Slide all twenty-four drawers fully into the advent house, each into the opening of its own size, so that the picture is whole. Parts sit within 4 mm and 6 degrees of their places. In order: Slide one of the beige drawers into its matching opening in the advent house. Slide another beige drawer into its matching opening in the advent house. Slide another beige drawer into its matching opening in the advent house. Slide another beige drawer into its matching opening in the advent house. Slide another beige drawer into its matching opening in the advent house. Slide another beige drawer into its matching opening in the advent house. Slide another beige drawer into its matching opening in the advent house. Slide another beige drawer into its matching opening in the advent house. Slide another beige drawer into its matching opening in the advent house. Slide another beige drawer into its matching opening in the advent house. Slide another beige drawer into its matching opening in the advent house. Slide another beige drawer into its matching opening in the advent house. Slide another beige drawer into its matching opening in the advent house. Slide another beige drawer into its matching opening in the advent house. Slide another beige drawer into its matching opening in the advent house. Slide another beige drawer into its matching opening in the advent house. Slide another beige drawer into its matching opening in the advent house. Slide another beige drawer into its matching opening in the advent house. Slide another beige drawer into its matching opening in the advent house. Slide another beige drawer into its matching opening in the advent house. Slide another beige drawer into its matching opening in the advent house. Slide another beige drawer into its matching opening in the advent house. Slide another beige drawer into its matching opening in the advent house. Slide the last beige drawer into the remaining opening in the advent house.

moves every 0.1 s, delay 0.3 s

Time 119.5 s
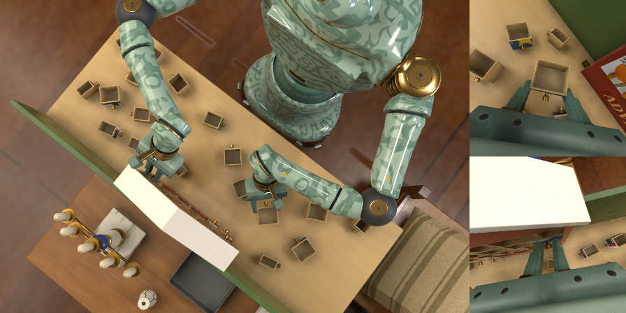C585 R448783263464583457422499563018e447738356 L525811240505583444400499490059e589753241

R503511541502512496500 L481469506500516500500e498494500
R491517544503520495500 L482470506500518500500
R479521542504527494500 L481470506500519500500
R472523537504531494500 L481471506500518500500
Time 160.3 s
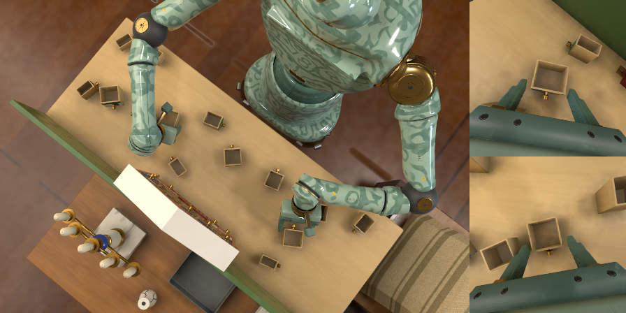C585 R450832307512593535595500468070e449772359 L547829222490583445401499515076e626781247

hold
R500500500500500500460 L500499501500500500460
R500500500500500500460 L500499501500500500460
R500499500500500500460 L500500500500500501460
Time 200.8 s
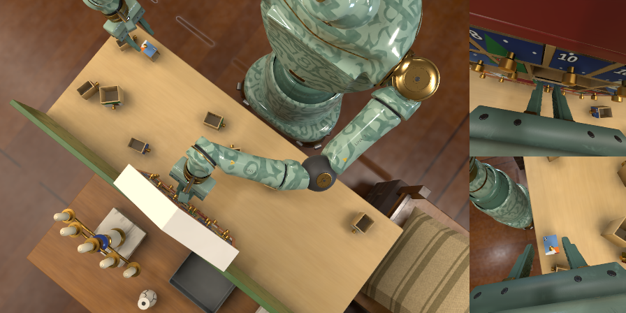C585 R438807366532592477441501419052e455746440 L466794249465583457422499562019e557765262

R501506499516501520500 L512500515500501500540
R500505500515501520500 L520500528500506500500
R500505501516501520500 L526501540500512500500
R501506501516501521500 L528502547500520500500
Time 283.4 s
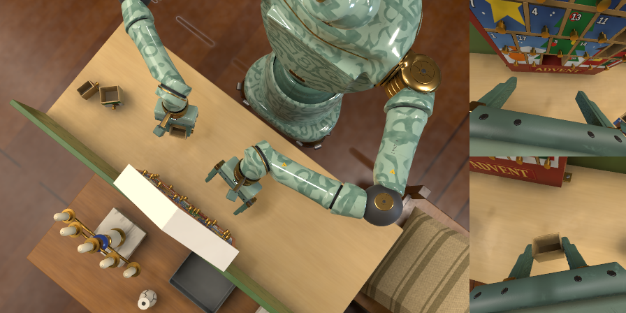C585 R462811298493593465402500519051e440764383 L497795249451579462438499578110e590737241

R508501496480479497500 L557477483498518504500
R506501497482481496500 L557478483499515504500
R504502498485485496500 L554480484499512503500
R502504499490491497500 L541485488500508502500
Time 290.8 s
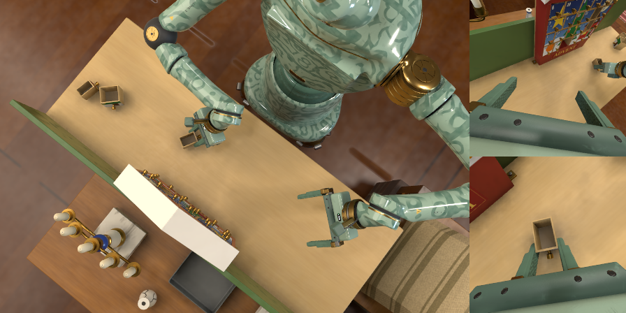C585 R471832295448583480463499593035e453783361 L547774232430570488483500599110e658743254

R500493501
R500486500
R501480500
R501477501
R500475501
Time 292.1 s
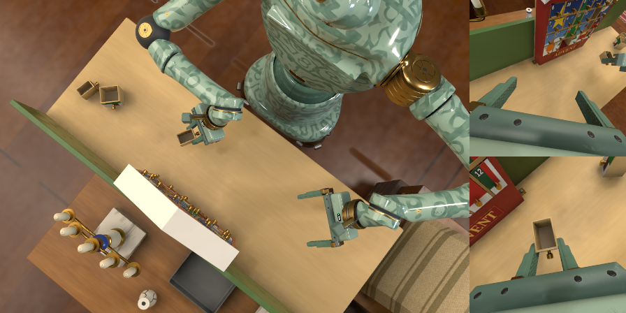C585 R471816295448583480463499593035e450774358 L547774232430570488483500599110e658743254

R500480497500498500500e495478495
R500466486500491500500
R500455473500484500500
R501452465500478499500
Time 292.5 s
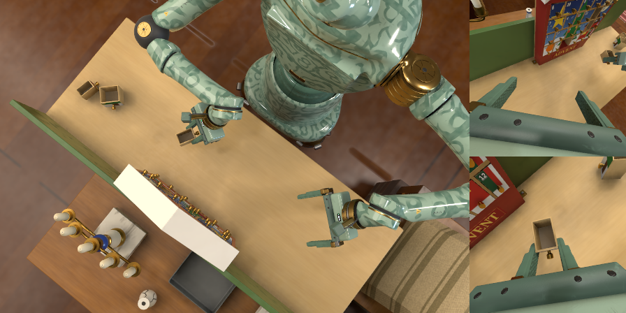C585 R471813295448583480462499593035e450772357 L547774232430570488483500599110e658743254

R500452460500474500500
R496458457500475500500
R491468457500480500500e511504484
R488483467499488501500
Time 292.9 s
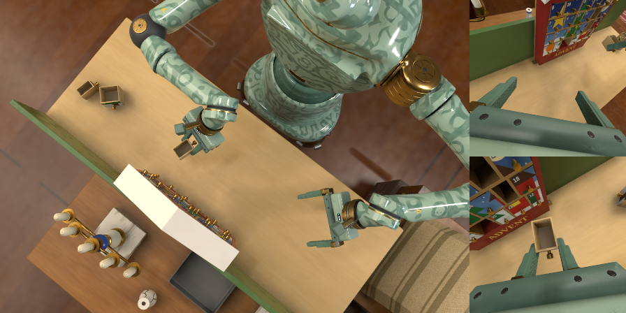C585 R471792280458584466435499576035e450762352 L547774232430570488483500599110e658743254

R488495479
R492500491
R497501498
R500500500500500500500
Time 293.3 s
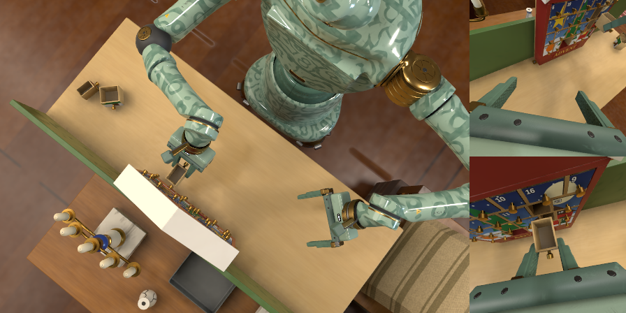C585 R467783266465584458422499562035e453763347 L547774232430570488483500599110e658743254

hold
hold
R498500498
R495500495
R494500493500501500500
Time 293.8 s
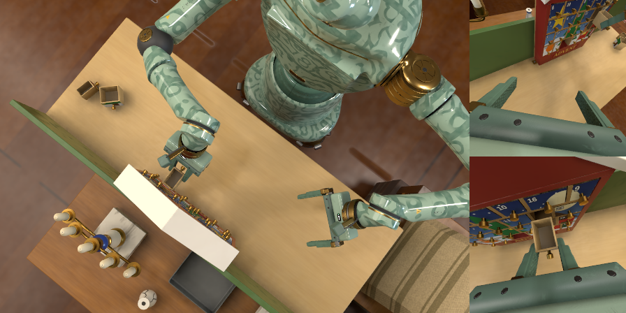C585 R465783264465584458421499562035e454764346 L547774232430570488483500599110e658743254

R494499492
R492499490
R491499489
R492500489
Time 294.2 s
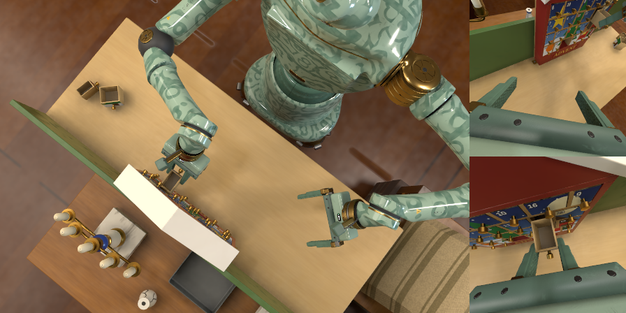C585 R463784262465584458422499562035e455764345 L547774232430570488483500599110e658743254

R493500491
R496499495
R498499497500500500510
R499499499500500500507
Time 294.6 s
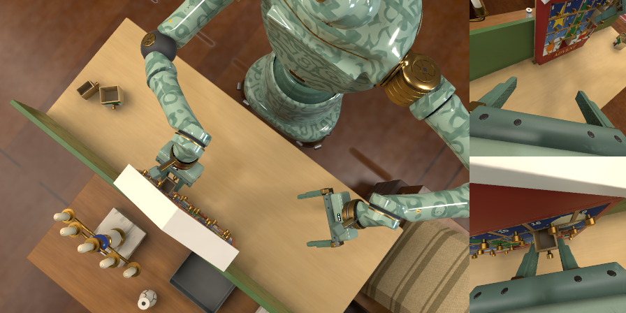C585 R460783257465584459422498563035e456763343 L547774232430570488483500599110e658743254

hold
hold
R501500501
R504500505
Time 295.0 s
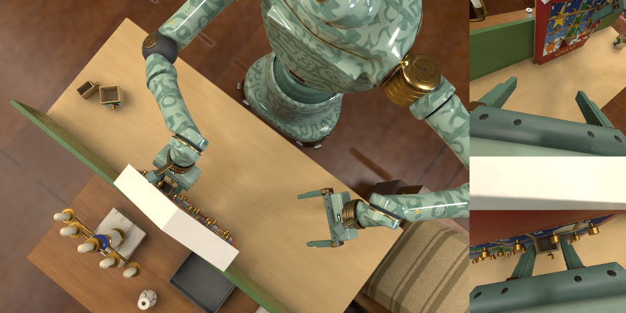C585 R458783255465584459422498563042e457763342 L547774232430570488483500599110e658743254

R507500509
R509499512
R508499512
R506500508
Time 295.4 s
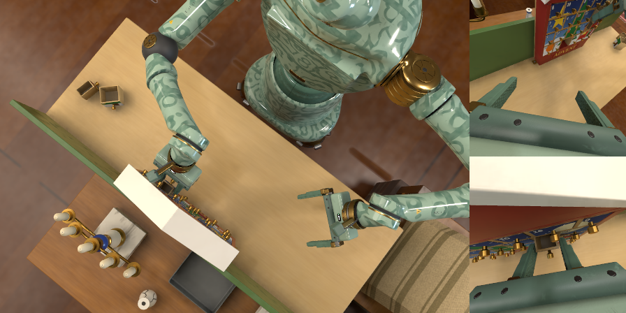C585 R459784256465584459422498563042e457763342 L547774232430570488483500599110e658743254

R503500504500500500476
R501500502
hold
R501499501
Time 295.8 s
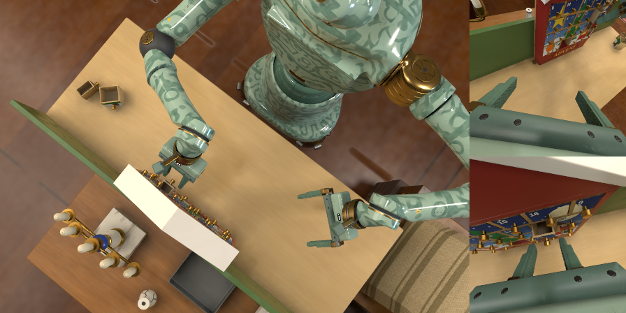C585 R462783261465584458422499563039e455763345 L547774232430570488483500599110e658743254

hold
hold
hold
R497500496
R493500491
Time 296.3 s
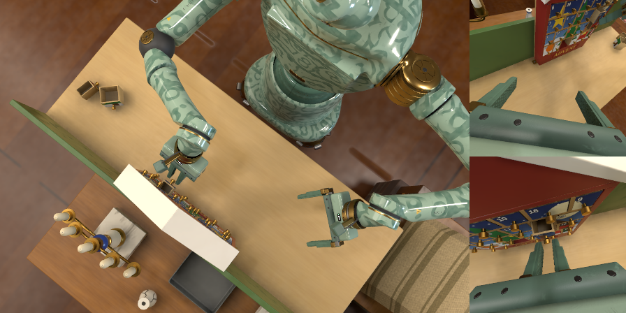C585 R463783261465584458422499563018e455763345 L547774232430570488483500599110e658743254

R491499489
R491499489
R493499491
R495499494
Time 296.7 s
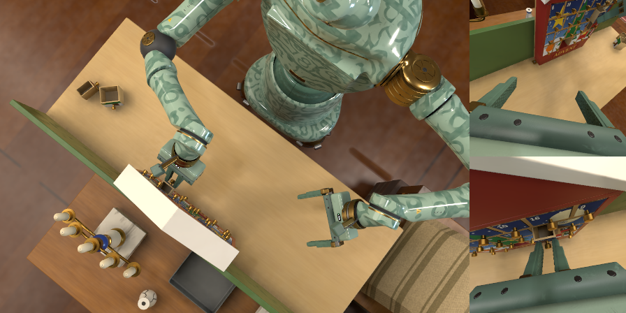C585 R460784258465584458422498563018e456763343 L547774232430570488483500599110e658743254

R497499497
R500499500
R505500507
R510501517500498501540
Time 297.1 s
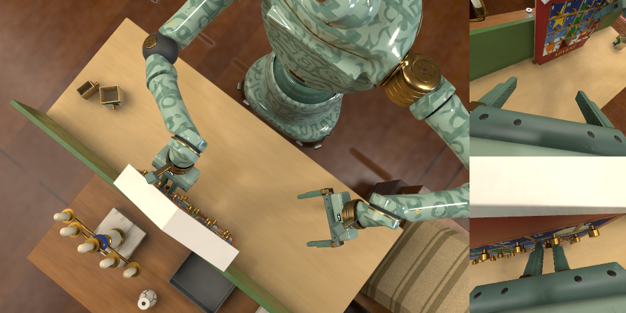C585 R457784255465584459422498563018e457763342 L547774232430570488483500599110e658743254

R509503530504489502540
R503506540508478503540
R494510541510469504518
R487512537512462505500e484514538
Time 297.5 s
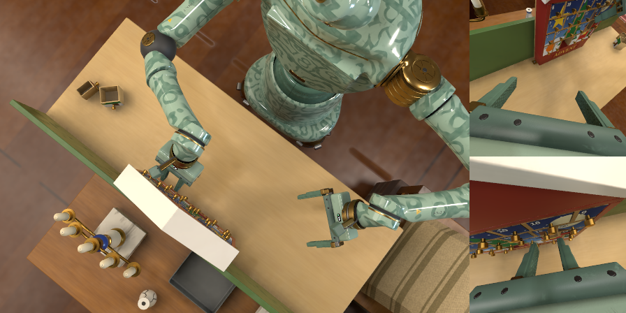C585 R460784260466584458420497560051e456764344 L547774232430570488483500599110e658743254

R485511532513459504500e489511532
R485511531513457504500e491507527
R486510529513457503500e493504521
R486510526512457502500
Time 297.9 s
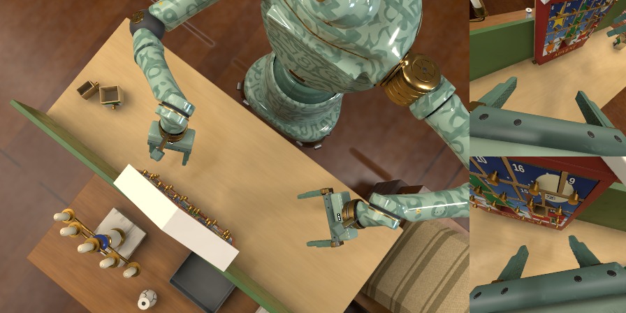C585 R456789278484590459401484504076e447769362 L547774232430570488483500599110e658743254

R486509524512457501500
R486509524511456501500
R486509523510456500500
R485509522511456499500
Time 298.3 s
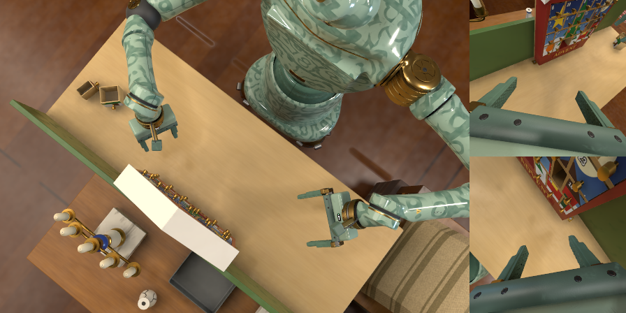C585 R451793289502596471416486447076e444770369 L547774232430570488483500599110e658743254

R484510521511456498500e498486492
R483509520510456497500e497479493
R481509520509456495500e497474492
R480509520509456494500e500476489
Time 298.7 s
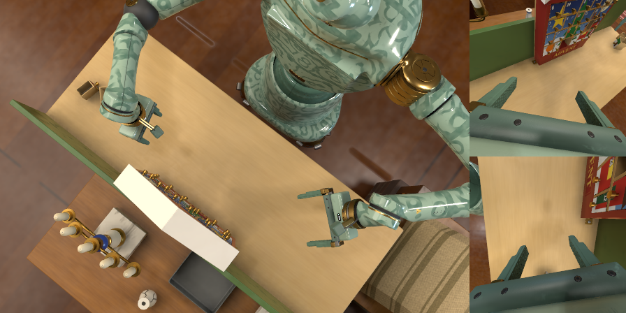C585 R444798300518598498476502403076e443766368 L547774232430570488483500599110e658743254

R479509519509457494500e502480486
R477509517509457494500e505485484
R475511517508457492500e506489483
R472512517508457491500e507494484
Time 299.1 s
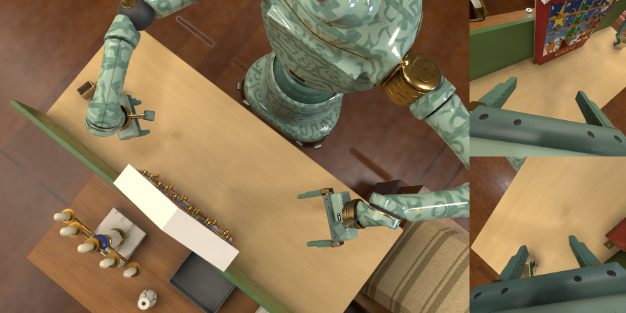C585 R435802309519595526543515411076e443756363 L547774232430570488483500599110e658743254

R469513517508457490500e508500486
R468515516507459490500e506505487
R465517516506462490500e506513490
R465519516506466490500e508520492
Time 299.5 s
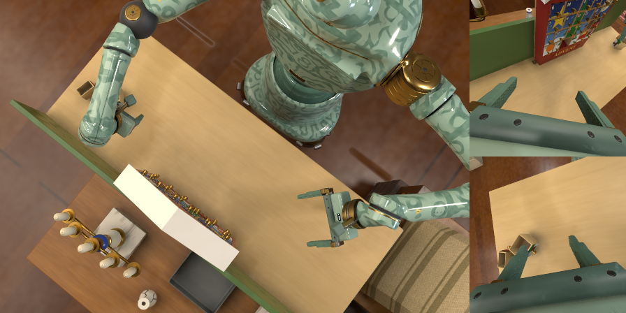C585 R422808316509588547590514458076e446753356 L547774232430570488483500599110e658743254

R476519512504477493500
R489517506502488497500
R496510502
hold
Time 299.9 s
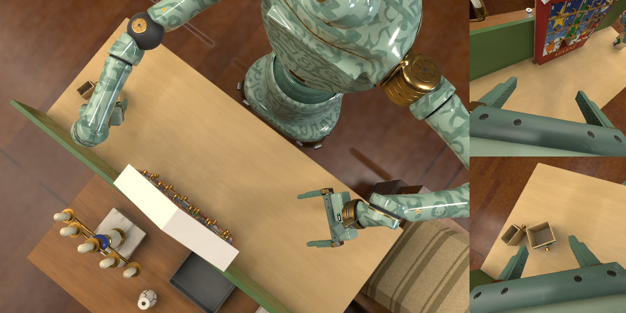C585 R409814323498583556600501502076e449758352 L547774232430570488483500599110e658743254

hold
hold
R500503501499499500500
R499507502499498500500
R498510503
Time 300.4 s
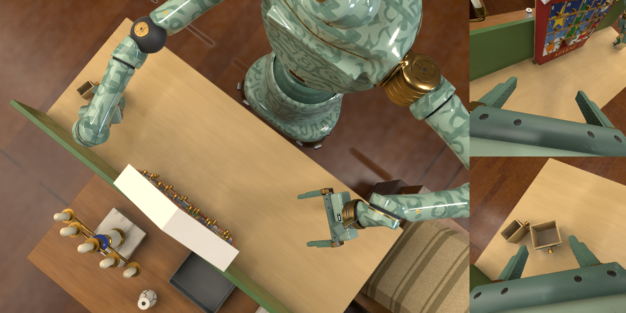C585 R408818323495582557600500509076e450762352 L547774232430570488483500599110e658743254

R499513503499499500500
R500514502
R500513503
R500509502
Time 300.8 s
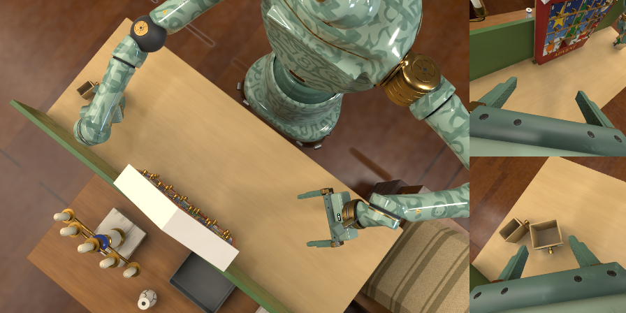C585 R407821324494583556599500511076e450763352 L547774232430570488483500599110e658743254

R500506502
R500504501
R500502501
hold
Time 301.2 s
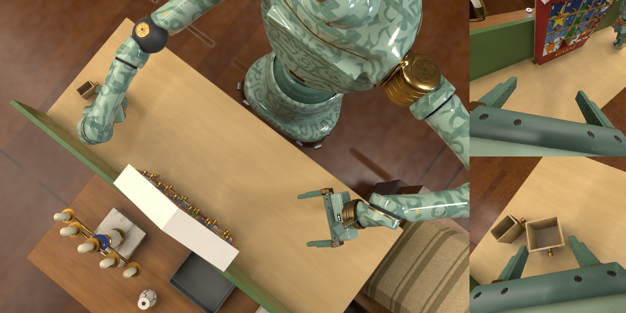C585 R407827325494583555599500512076e450766353 L547774232430570488483500599110e658743254

hold
hold
R500500500500500500460
R500500500500500500460
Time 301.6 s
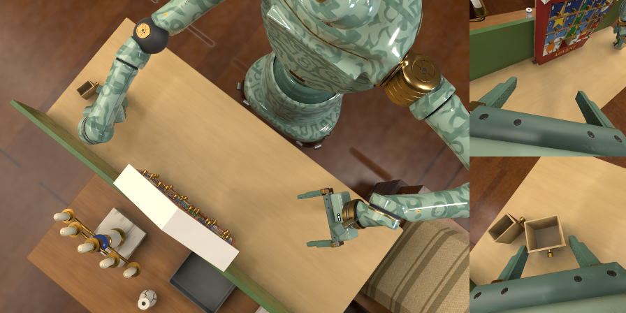C585 R407827325494583555599500512076e450767353 L547774232430570488483500599110e658743254

R501499500500500500460
R501499501500500500490
R500498501500500500490
R500495501500500500490
R500489500
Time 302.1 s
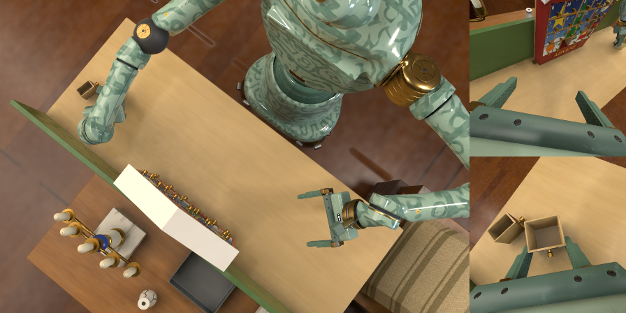C585 R407828325494583555599500511059e450767353 L547774232430570488483500599110e658743254

R500483500
R500478500
R500475501
R500476501
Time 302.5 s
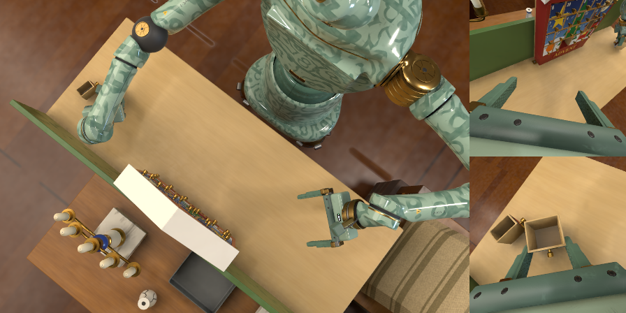C585 R407824325494583555599500512059e449765354 L547774232430570488483500599110e658743254

R501480501
R501486500
hold
hold
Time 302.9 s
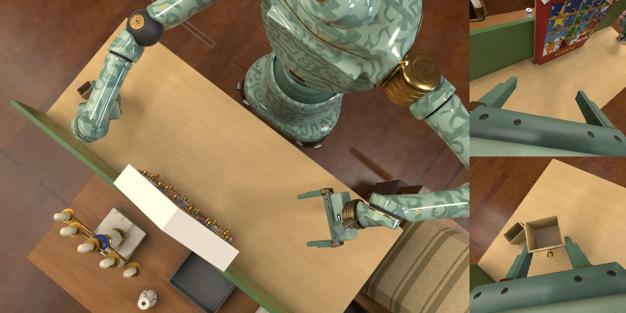C585 R407814325494583555599500512059e447760357 L547774232430570488483500599110e658743254

hold
R501491500500501500500
R506483497499504501500
R520485487498513504500e501479496
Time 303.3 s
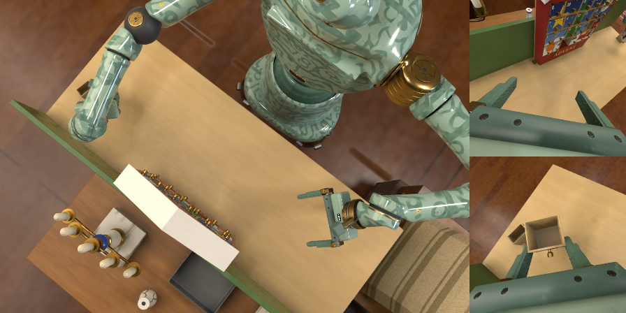C585 R407812325494583555599500511059e447759356 L547774232430570488483500599110e658743254

R535491477496523507500e503478490
R541494472494530509500
R540497473493535509500
R537499474493538509500
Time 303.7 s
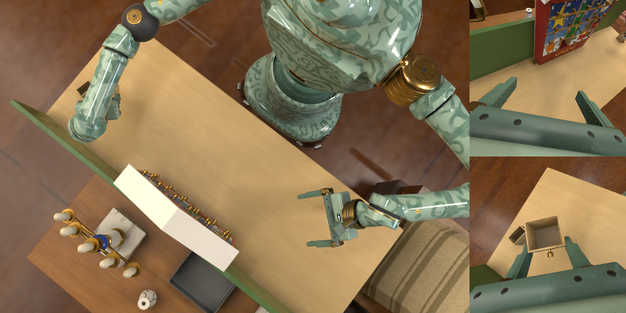C585 R411807323496584554600503502059e446754356 L547774233430570488483500599110e658743254

R535499475492539509500
R532499476492540508500
R530500477492540507500
R528500477491541507500
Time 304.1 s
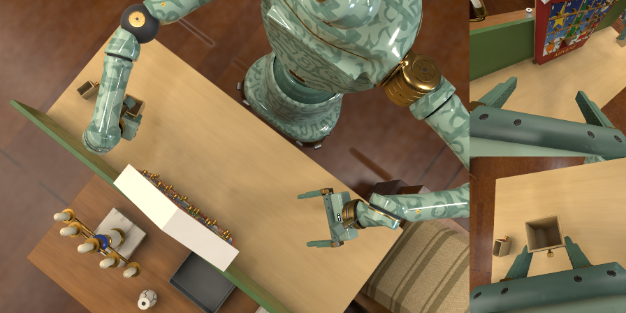C585 R428806310509589545587515452059e448747353 L547774232430570488483500599110e658743254

R527499477491542507500
R525499478491541505500
R525500477490541504500
R524500477490542504500
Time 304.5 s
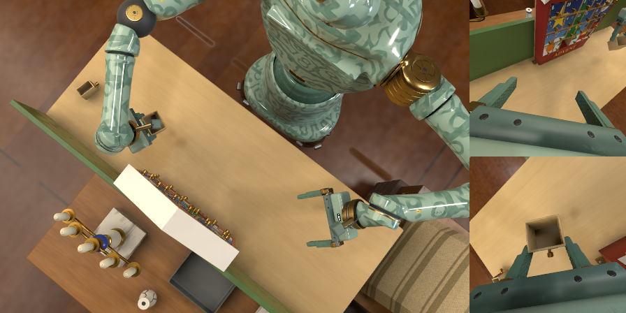C585 R443807299519596521533514407059e445743357 L547774232430570488483500599110e658743254

R523500478490542503500
R523500478489542502500
R523500478489541502500
R523500478489541501500e503488496
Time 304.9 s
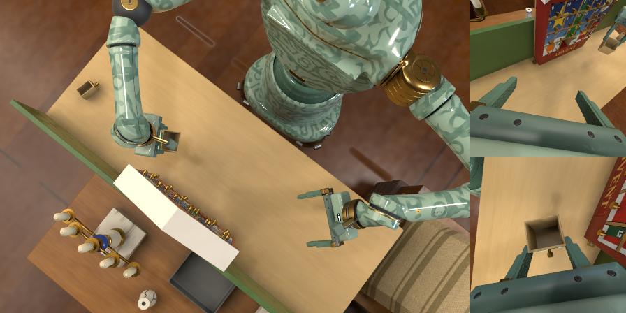C585 R452807290517598499478503403059e444742361 L547774232430570488483500599110e658743254

R523500478489541499500e506485491
R524500478489541498500
R525500479489540498500
R526501478488540497500
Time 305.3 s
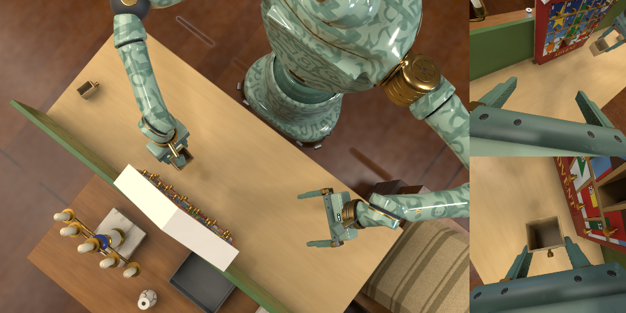C585 R463807279503596473419487443059e445736360 L547774232430570488483500599110e658743254

R527501477488539496500
R530502475488539495500
R531502473488537495500
R528502469489533495500
